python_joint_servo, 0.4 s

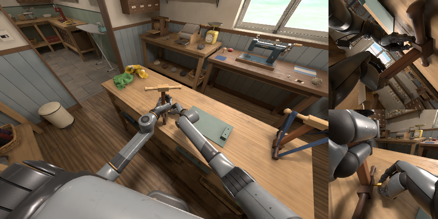R joints 34 3 -44 63 21 -26 56, 650 140 19, 4 67 -74, 99 9 13, 2, tips 16 32 123, 24 57 125, 6 45 63, -14 43 56. L joints -4 16 -17 98 -72 -2 -6, 625 182 151, 93 38 2, -38 93 4, 18, tips 16 -29 123, 25 -63 125, 6 -63 125, -14 -62 120. Torso joints 717. Camera 125 23 631, 64 20 -74, 29 -96 0
right.servo_j([0.598, 0.060, -0.772, 1.102, 0.373, -0.445, 0.982])
right.gripper.move(0.002)
right.move_thumb(0.016, 0.032, 0.123)
right.move_index(0.024, 0.057, 0.125)
right.move_middle(0.006, 0.045, 0.063)
right.move_ring(-0.014, 0.043, 0.056)
left.servo_j([-0.067, 0.278, -0.291, 1.709, -1.263, -0.036, -0.100])
left.gripper.move(0.018)
left.move_thumb(0.016, -0.029, 0.123)
left.move_index(0.025, -0.063, 0.125)
left.move_middle(0.006, -0.063, 0.125)
left.move_ring(-0.014, -0.062, 0.120)
torso.move(0.717)

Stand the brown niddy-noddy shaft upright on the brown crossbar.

right.servo_j([0.597, 0.041, -0.768, 1.092, 0.352, -0.447, 0.990])
right.gripper.move(0.000)
right.move_thumb(0.019, 0.041, 0.121)
right.move_index(0.024, 0.050, 0.122)
right.move_ring(-0.013, 0.043, 0.056)
left.servo_j([-0.068, 0.279, -0.292, 1.703, -1.261, -0.035, -0.099])
left.gripper.move(0.003)
left.move_thumb(0.019, -0.062, 0.109)
left.move_index(0.023, -0.043, 0.117)
left.move_middle(0.006, -0.054, 0.121)
left.move_ring(-0.014, -0.055, 0.118)
